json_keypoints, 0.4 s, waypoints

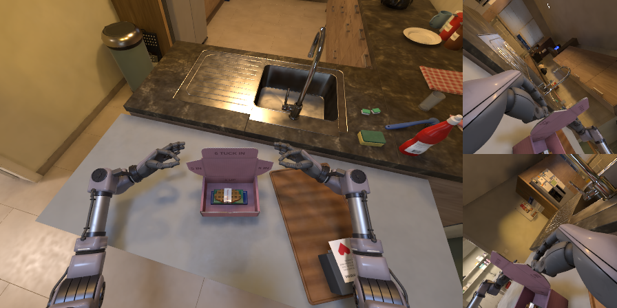R 561 -183 1011, -13 99 -1, 99 13 3, 36, tips 20 41 124, 21 53 124, 5 132 119, -18 127 113, -43 116 92. L 562 199 1011, -14 -99 0, -99 14 -4, 36, tips 18 -41 124, 21 -52 123, 5 -132 118, -18 -127 113, -43 -116 92. Base. Head 0 58. Camera 229 0 1597, 53 0 -85, 0 -100 0
{"right": {"points": [577.1, -302.4, 1011.6, 533.4, -187.2, 1009.9, 588.6, -179.7, 1011.6], "thumb": [19.8, 41.4, 123.8], "index": [21.0, 52.8, 123.5], "middle": [5.0, 131.5, 118.8], "ring": [-18.2, 127.4, 112.7], "little": [-43.0, 116.4, 92.1]}, "left": {"points": [578.8, 317.5, 1011.5, 534.4, 202.6, 1010.1, 589.5, 194.8, 1012.2], "thumb": [17.6, -41.3, 123.8], "index": [20.9, -52.3, 123.4], "middle": [5.0, -131.5, 118.4], "ring": [-18.2, -126.8, 112.9], "little": [-43.0, -116.4, 92.1]}, "base": [0.0, 0.0, 0.000], "head": [0.000, 1.013]}

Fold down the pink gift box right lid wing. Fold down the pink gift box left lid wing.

{"right": {"points": [575.6, -281.3, 1011.3, 539.3, -165.1, 1009.9, 579.6, -159.6, 1011.2], "thumb": [20.5, 44.7, 122.2], "index": [20.4, 47.4, 121.3], "ring": [-17.8, 126.8, 113.2], "little": [-43.1, 116.8, 91.4]}, "left": {"points": [576.4, 295.6, 1010.9, 539.4, 179.7, 1009.6, 579.5, 173.9, 1011.3], "thumb": [18.2, -45.0, 122.6], "index": [20.4, -47.7, 121.5], "middle": [5.0, -131.3, 118.3], "ring": [-18.7, -126.8, 112.9], "little": [-43.5, -117.5, 90.9]}}
